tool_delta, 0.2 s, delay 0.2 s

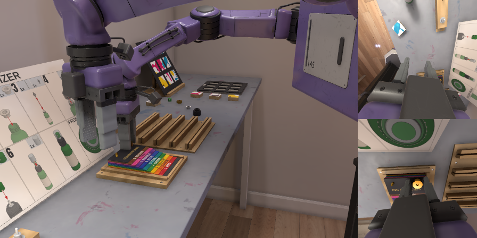R -141 357 870, 1 100 0, 19 0 98, 34. L -138 211 538, 0 100 0, -77 0 64, 42. Base. Camera 1273, 0 32 95, 100 1 0

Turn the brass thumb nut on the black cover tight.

R500500500499500377500 L500500500 B500500500
